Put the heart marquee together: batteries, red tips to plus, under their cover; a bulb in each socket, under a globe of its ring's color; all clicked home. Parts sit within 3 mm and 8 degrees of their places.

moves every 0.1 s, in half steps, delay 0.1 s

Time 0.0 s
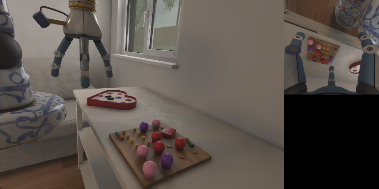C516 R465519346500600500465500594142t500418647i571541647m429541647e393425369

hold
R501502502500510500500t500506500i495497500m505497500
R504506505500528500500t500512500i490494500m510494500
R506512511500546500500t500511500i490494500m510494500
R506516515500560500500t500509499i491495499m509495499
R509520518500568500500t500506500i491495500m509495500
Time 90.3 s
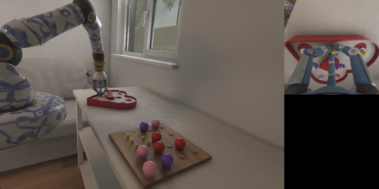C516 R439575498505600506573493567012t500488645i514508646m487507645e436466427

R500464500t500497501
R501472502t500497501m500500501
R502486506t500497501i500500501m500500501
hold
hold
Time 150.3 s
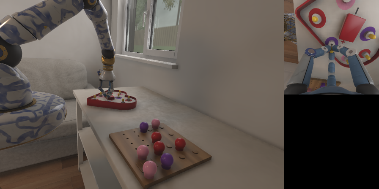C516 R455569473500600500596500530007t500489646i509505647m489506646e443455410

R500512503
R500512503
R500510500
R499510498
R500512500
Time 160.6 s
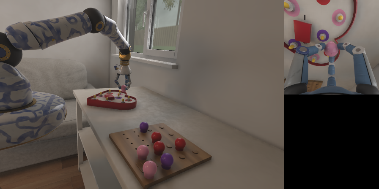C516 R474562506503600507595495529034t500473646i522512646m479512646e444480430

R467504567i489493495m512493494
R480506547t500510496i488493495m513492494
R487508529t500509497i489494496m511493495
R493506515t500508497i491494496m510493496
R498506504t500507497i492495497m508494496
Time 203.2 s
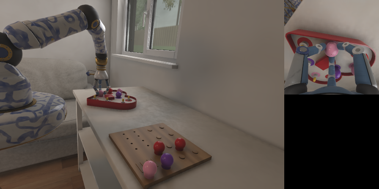C516 R439574499500600500561500579033t500474646i521512646m479512646e440472428

Rt500510496i486492494m514492494
Ri487493494m513492494
R500496500
R500494500
Rm513493494
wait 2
R500498500t500505498i494496497m506496497
R500500500t500501500i499500500m500499500
R500498500t500499500i501501500m499500500
R500494500t500499500i501501500m499501500
R500480497t500498500i502501500m499501500
R502466493t500498500i502501500m498502500e505484484
R515458477500502500500t500491500i508505500m492505500
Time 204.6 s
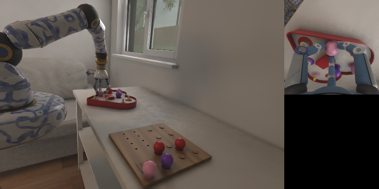C516 R439571499500600500561500579039t500472646i523513646m477514646e441469426

R530460453500504500500t500493500i508505500m492504500
R542472429500504500500t500494500m493503500
R553488414498506501500
R558496407498506501500
R558498407500506500500
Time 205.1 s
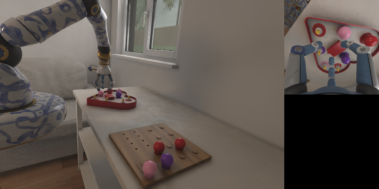C516 R448564484500600500564500577056t500464646i531518646m469518646e445460414

R557500406500506500500e522472432
R558500407497506500500e520478433
R558500407497506500500
R557500406498506501500
R558500407498506501500
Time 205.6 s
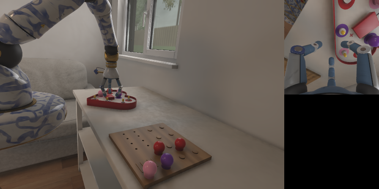C516 R465564456500600500569500573057t500463646i531518646m468518646e450451391

R560500409499506498500
R557500408499506498500
R557500406498506501500e508494437
R558500407498506501500e510498436
R558500407500506500500
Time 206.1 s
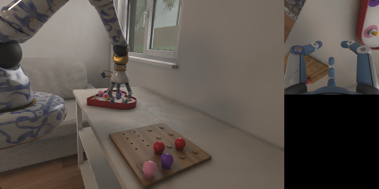C516 R480564431500600500573500569057t500463646i531518646m468518646e451448374

R557500408499508498500
R558500407499508498500
R560500406499506498500
R558500407500506500500
R558500407498506501500e507514445
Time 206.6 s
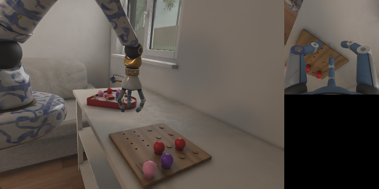C516 R494564408500600501576500564057t500463646i531518646m468518646e452448363

R557500408497506500500e506518448
R558500407499506498500
R557500406499506498500
R559500404499506498500
R557502408500506500500
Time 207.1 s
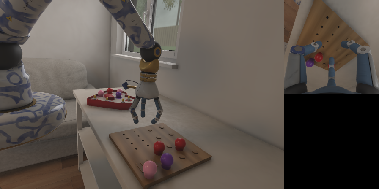C516 R510564382500600500580500560057t500463646i531518646m468518646e453453349

R549508422500506500500
R539516439499506498500
R523522463499504498500
R511522482
R505516494
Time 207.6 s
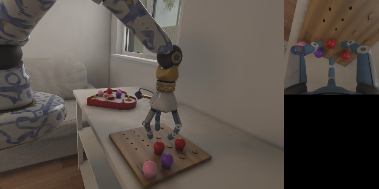C516 R521567363499600500583500556057t500463646i531518646m468518646e457460341

R502510499
hold
hold
R500500503
hold
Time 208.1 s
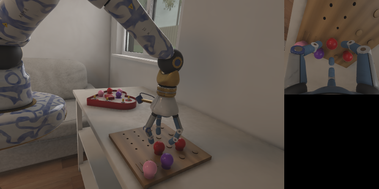C516 R522570362500600500583500556057t500463646i531518646m468518646e458461341

R500500500
hold
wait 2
R500516500t500504500i496498500m504498500e505510494
R500530500e512518493
R502532499t500504500e512518496
